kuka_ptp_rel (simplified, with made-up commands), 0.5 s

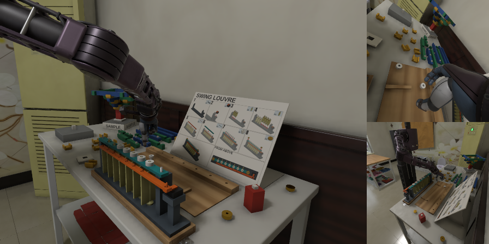R joints 64 41 -92 79 89 -33 -24, 535 -124 882, -1 0 -100, 57 82 -1, 42, tips 13 12 104, 20 66 105, 6 67 105, -8 34 56, -18 33 50. Torso joints 770. Base. Camera 107 -790 1143, 66 71 -23, 74 -68 2

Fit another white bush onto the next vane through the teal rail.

PTP_REL {A1 -4.50, A2 -16.04, A3 8.50, A4 -28.41, A5 12.81, A6 -6.25, A7 -26.06}
GRIP(42.5)
